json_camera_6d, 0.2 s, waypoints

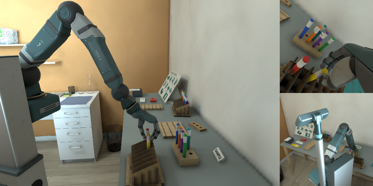R 39 194 767, 3 97 23, 99 0 -13, 18, tips 15 30 124, 24 63 125, 6 64 125. Base. Camera 534, -2 -97 -26
{"arm": {"position": [0.039, 0.194, 0.767], "rotation": [0.123, -0.234, 0.964, 0.992, -0.001, -0.127], "gripper": 0.018, "thumb": [0.015, 0.030, 0.124], "index": [0.024, 0.063, 0.125], "middle": [0.006, 0.064, 0.125]}, "base": [0.000, 0.000, 0.000]}

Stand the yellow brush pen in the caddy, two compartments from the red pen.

{"arm": {"position": [0.038, 0.194, 0.767], "rotation": [0.125, -0.232, 0.965, 0.992, 0.000, -0.128], "gripper": 0.020, "thumb": [0.015, 0.030, 0.124], "index": [0.024, 0.063, 0.125], "middle": [0.006, 0.065, 0.125]}, "base": [0.000, 0.000, -0.001]}
